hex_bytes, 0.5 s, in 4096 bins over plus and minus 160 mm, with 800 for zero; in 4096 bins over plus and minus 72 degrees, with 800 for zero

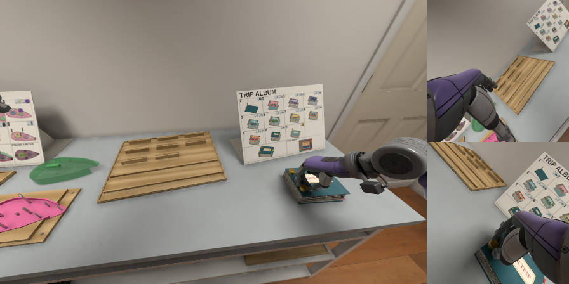R 295 389 292, 1 100 0, -54 1 84, 4, tips 14 39 122, 25 67 126, 6 49 121, -10 41 59. L -344 89 160, 0 100 0, -16 0 -99, 96, tips 15 12 123, 21 -106 124, 4 -106 125, -13 -107 122. Base. Head 9 36. Camera 451, 0 59 81, 100 0 0

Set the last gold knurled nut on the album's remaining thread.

80D8017FF7FF803DA1EEE7F976283980885681C80685382C8008087F4800800800800800800000800800800800800800800800800800800800800800800800800
